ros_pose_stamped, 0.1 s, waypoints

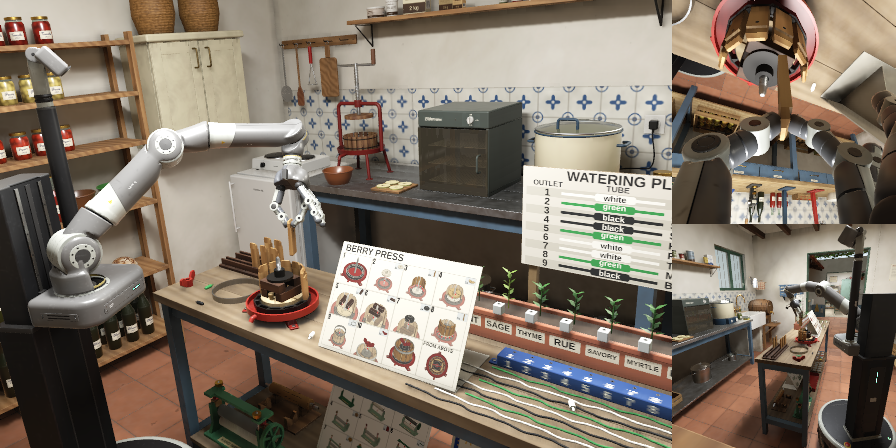R 585 334 286, 2 -45 -89, 100 -4 4, 1, tips 0 -13 175, 30 95 176, 0 11 177, -30 101 174. Base. Camera 1148 -1281 799, -24 92 -30, 97 23 -8
pose: {position: {x: 0.5848, y: 0.3345, z: 0.2859}, orientation: {x: 0.706, y: 0.669, z: -0.152, w: 0.173}}
gripper: {position: 0.0015}
thumb: {thumb_x: 0.0000, thumb_y: -0.0134, thumb_z: 0.1746}
index: {index_x: 0.0303, index_y: 0.0949, index_z: 0.1759}
middle: {middle_x: 0.0000, middle_y: 0.0114, middle_z: 0.1772}
ring: {ring_x: -0.0303, ring_y: 0.1007, ring_z: 0.1742}
base: {forward: 0.0000, left: 0.0000, turn_left: 0.000}

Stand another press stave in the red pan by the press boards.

pose: {position: {x: 0.6119, y: 0.2725, z: 0.2951}, orientation: {x: 0.795, y: 0.560, z: -0.181, w: 0.150}}
gripper: {position: 0.0000}
thumb: {thumb_x: 0.0000, thumb_y: 0.0093, thumb_z: 0.1625}
index: {index_x: 0.0303, index_y: 0.0957, index_z: 0.1758}
middle: {middle_x: 0.0000, middle_y: -0.0253, middle_z: 0.1551}
ring: {ring_x: -0.0303, ring_y: 0.1013, ring_z: 0.1739}
